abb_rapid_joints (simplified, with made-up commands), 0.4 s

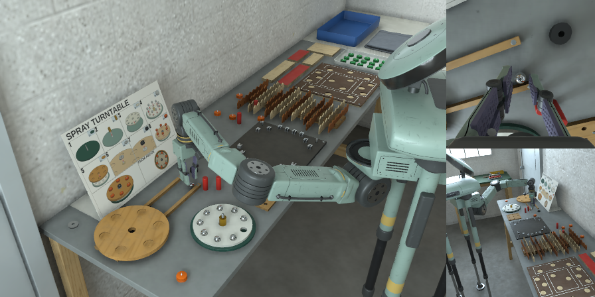R joints -38 105 87 88 -106 -94 -10, 772 -73 46, 0 0 -100, -65 -76 0, 25. Torso joints 604. Base. Camera 394 1103 992, 18 -81 -56, -98 -21 -1
MoveAbsJ [-37.9,105.3,86.8,88.0,-105.5,-93.6,-10.2], v10, fine, tool0;
g_MoveTo 25.2;
Set_torso [604.3];
Set_base [0.0,0.0,0.0];

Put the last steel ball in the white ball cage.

MoveAbsJ [-38.3,103.6,87.8,89.3,-103.9,-92.3,-10.7], v60, fine, tool0;
Set_base [-0.3,0.0,0.0];
